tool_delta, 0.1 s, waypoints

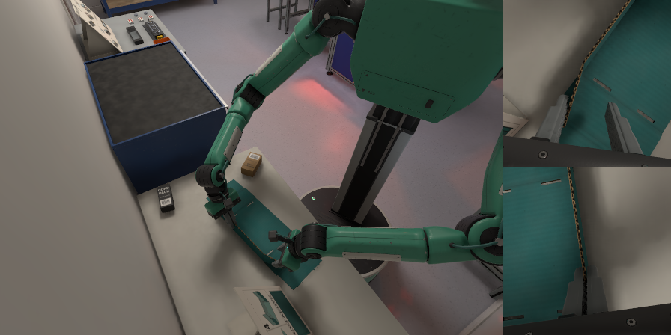R -78 881 485, 30 90 -33, -74 0 -67, 2. L 77 876 363, -38 91 17, 37 -2 93, 45. Camera 927, -1 76 65, 100 1 0

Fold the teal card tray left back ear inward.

R495500511500500500498 L511539504506501475499
